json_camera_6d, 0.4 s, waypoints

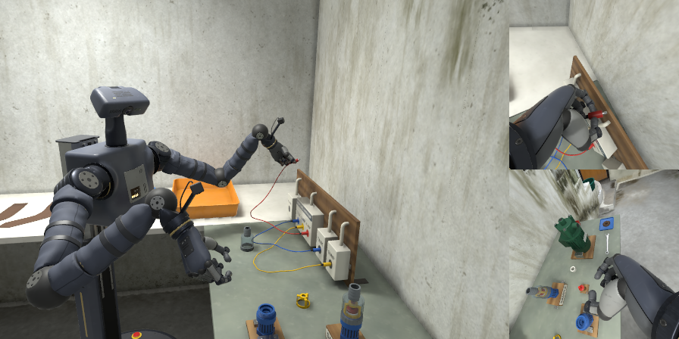R -54 230 786, 72 50 48, 10 61 -79, 13, tips 17 27 106, 17 67 108, 6 43 74, -10 40 66, -21 39 60. L 188 -26 1535, 69 69 -21, -18 -12 -98, 2, tips 17 -34 106, 20 -57 108, 7 -45 62, -10 -42 56, -22 -42 51. Base. Camera 748, 2 -96 -27
{"right": {"position": [-0.054, 0.230, 0.786], "rotation": [0.684, -0.616, -0.390, 0.099, 0.609, -0.787], "gripper": 0.013, "thumb": [0.017, 0.027, 0.106], "index": [0.017, 0.067, 0.108], "middle": [0.006, 0.043, 0.074], "ring": [-0.010, 0.040, 0.066], "little": [-0.021, 0.039, 0.060]}, "left": {"position": [0.188, -0.026, 1.535], "rotation": [0.701, -0.712, -0.042, -0.179, -0.118, -0.977], "gripper": 0.002, "thumb": [0.017, -0.034, 0.106], "index": [0.020, -0.057, 0.108], "middle": [0.007, -0.045, 0.062], "ring": [-0.010, -0.042, 0.056], "little": [-0.022, -0.042, 0.051]}, "base": [0.000, 0.000, 0.000]}

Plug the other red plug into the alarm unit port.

{"right": {"position": [-0.054, 0.230, 0.787], "rotation": [0.684, -0.616, -0.390, 0.099, 0.608, -0.788], "gripper": 0.014, "thumb": [0.017, 0.027, 0.106], "index": [0.017, 0.067, 0.108], "middle": [0.006, 0.044, 0.074], "ring": [-0.010, 0.040, 0.066], "little": [-0.021, 0.039, 0.059]}, "left": {"position": [0.150, 0.021, 1.665], "rotation": [0.749, -0.644, 0.153, 0.006, -0.225, -0.974], "gripper": 0.000, "thumb": [0.019, -0.044, 0.102], "index": [0.021, -0.047, 0.103], "middle": [0.007, -0.045, 0.062], "ring": [-0.010, -0.042, 0.057], "little": [-0.022, -0.042, 0.051]}, "base": [0.000, 0.000, 0.000]}
